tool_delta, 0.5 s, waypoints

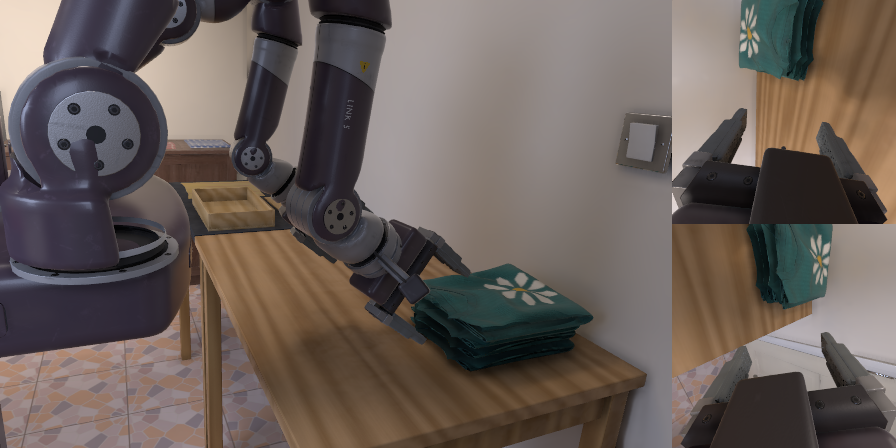R 144 273 606, 67 62 39, 53 -78 32, 94. L 35 270 869, 75 63 19, -61 78 -16, 94. Base. Camera 437, 1 28 96, 100 -5 0

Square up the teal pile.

done
